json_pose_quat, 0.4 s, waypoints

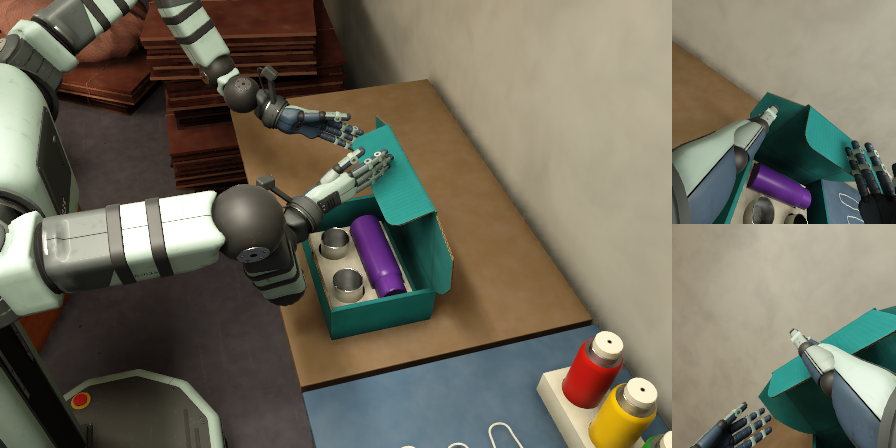R 556 65 1010, 29 95 7, 93 -30 21, 24, tips 47 87 62, 23 120 81, 4 128 88, -12 120 84. L 565 143 973, 29 -95 -12, -88 -31 35, 25, tips 46 -87 63, 23 -121 81, 4 -129 86, -15 -122 82. Base. Camera 336 -740 1673, 19 68 -71, 97 -25 1
{"right": {"position": [0.556, 0.065, 1.010], "rotation": [0.369, -0.503, -0.461, -0.631], "gripper": 0.024, "thumb": [0.047, 0.087, 0.062], "index": [0.023, 0.120, 0.081], "middle": [0.004, 0.128, 0.088], "ring": [-0.012, 0.120, 0.084]}, "left": {"position": [0.565, 0.143, 0.973], "rotation": [0.486, 0.671, -0.330, 0.453], "gripper": 0.025, "thumb": [0.046, -0.087, 0.063], "index": [0.023, -0.121, 0.081], "middle": [0.004, -0.129, 0.086], "ring": [-0.015, -0.122, 0.082]}, "base": [0.000, 0.000, 0.000]}

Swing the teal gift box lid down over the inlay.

{"right": {"position": [0.558, 0.054, 1.014], "rotation": [0.381, -0.517, -0.453, -0.618], "gripper": 0.025, "thumb": [0.046, 0.087, 0.063], "middle": [0.004, 0.130, 0.084], "ring": [-0.018, 0.124, 0.076]}, "left": {"position": [0.578, 0.191, 0.978], "rotation": [0.493, 0.681, -0.319, 0.438], "gripper": 0.026, "thumb": [0.047, -0.087, 0.063], "index": [0.023, -0.123, 0.080], "middle": [0.004, -0.129, 0.085], "ring": [-0.015, -0.121, 0.082]}}
